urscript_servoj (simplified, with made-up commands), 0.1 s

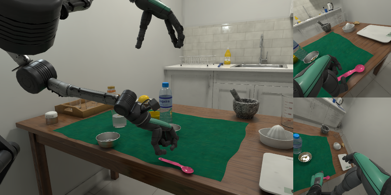R joints 63 -1 -49 81 18 -99 49, 552 64 389, 0 0 -100, 100 0 0, 96, tips 15 -12 123, 21 106 124, 4 106 125, -13 107 122, -28 104 102. L joints 28 3 -39 61 -12 -52 82, 575 46 42, 16 -28 -95, -86 -51 0, 11, tips 17 -28 106, 18 -66 108, 6 -43 74, -10 -40 66, -22 -39 60. Torso joints 376. Camera 387 -527 371, 20 95 -23, 98 -21 -3
right: servoj([1.1078, -0.0230, -0.8474, 1.4152, 0.3170, -1.7274, 0.8517])
right: rq_move(0)
right: set_thumb([0.015, -0.012, 0.123])
right: set_index([0.021, 0.106, 0.124])
right: set_middle([0.004, 0.106, 0.125])
right: set_ring([-0.013, 0.107, 0.122])
right: set_little([-0.028, 0.104, 0.102])
left: servoj([0.4866, 0.0599, -0.6761, 1.0686, -0.2132, -0.9015, 1.4267])
left: rq_move(225)
left: set_thumb([0.017, -0.028, 0.106])
left: set_index([0.018, -0.066, 0.108])
left: set_middle([0.006, -0.043, 0.074])
left: set_ring([-0.010, -0.040, 0.066])
left: set_little([-0.022, -0.039, 0.060])
set_torso([0.376])

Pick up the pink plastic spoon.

left: servoj([0.5062, 0.0335, -0.6726, 0.9998, -0.2339, -0.8636, 1.4598])
left: rq_move(226)
left: set_thumb([0.017, -0.029, 0.106])
left: set_index([0.017, -0.065, 0.108])
left: set_middle([0.006, -0.044, 0.075])
left: set_ring([-0.010, -0.040, 0.067])
left: set_little([-0.020, -0.039, 0.060])
